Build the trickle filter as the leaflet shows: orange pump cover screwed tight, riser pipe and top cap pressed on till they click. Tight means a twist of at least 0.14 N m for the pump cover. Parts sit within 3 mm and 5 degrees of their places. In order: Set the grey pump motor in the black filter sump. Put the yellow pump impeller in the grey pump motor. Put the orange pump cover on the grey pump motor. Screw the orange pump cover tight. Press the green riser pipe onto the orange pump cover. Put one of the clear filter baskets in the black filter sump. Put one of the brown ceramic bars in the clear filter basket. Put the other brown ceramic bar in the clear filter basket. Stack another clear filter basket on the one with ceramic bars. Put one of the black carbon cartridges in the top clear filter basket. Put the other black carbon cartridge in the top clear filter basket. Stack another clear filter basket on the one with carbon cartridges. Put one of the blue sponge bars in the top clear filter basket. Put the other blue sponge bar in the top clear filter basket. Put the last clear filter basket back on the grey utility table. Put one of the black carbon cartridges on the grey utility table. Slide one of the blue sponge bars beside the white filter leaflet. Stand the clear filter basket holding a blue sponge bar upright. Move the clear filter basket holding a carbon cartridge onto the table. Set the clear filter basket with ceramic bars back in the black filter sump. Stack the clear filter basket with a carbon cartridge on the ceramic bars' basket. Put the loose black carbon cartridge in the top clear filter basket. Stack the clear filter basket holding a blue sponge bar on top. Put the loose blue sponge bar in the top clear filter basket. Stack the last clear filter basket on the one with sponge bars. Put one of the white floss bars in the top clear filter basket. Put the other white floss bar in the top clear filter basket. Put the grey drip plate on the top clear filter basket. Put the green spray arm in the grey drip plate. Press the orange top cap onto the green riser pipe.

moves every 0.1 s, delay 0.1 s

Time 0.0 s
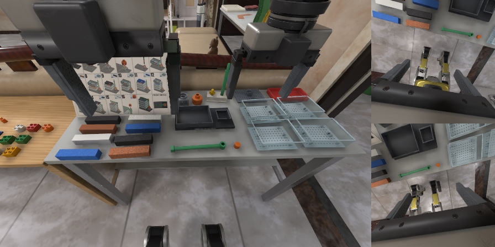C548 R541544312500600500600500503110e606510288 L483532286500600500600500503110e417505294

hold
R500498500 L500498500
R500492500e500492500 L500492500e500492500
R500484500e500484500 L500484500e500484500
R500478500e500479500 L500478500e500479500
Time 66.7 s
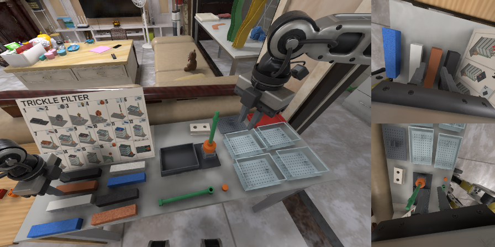C548 R547572313499600500551501414022e610512284 L395624289500600500485500599039e372531232

R536527474500509499500
R532533477499509500500
R529538479499510500500
R525542482500510499500
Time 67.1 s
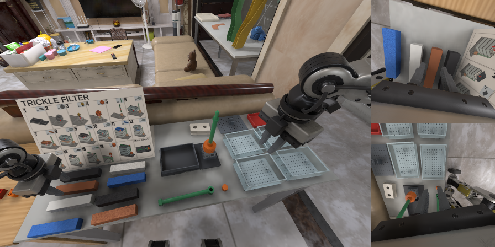C548 R562585302499600500539500408022e623520268 L395624289500600500485500599039e372531232

R521545485500509499500
R519547487500508500500
R518547487500508500500e505511486
R516544489500508500500e503507492
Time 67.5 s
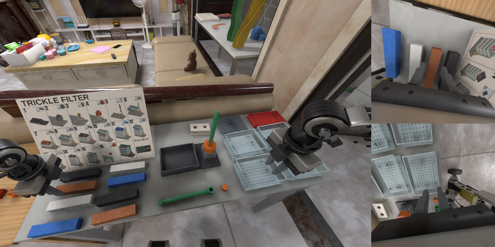C548 R571604296500600500526500403022e628528258 L395624289500600500485500599039e372531232

R512538492500506500500
R507528495500503500500
R502518498
R500508500
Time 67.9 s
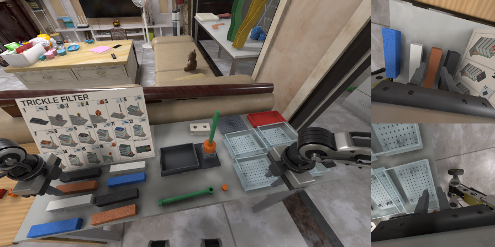C548 R575619293500600500519500402022e628531256 L395624289500600500485500599039e372531232

hold
hold
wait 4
R500505500
R500510500
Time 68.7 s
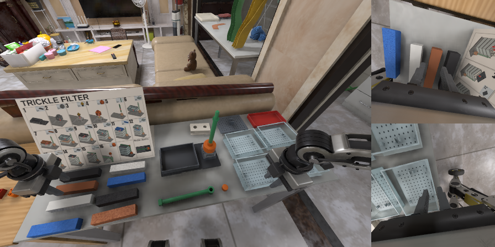C548 R575620293500600500519500402022e628531257 L395624289500600500485500599039e372531232

R500515500
R500518499
R500515500
R500509500
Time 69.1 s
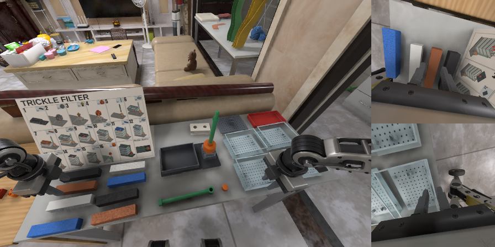C548 R575626292500600500519500402022e627533260 L395624289500600500485500599039e372531232

R501504500
hold
R500500500
R499500500500500500478
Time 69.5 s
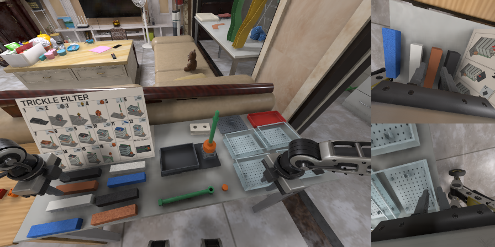C548 R575629293500600500519500402022e627534261 L395624289500600500485500599039e372531232

hold
R500500500
hold
R500499500
R500496500
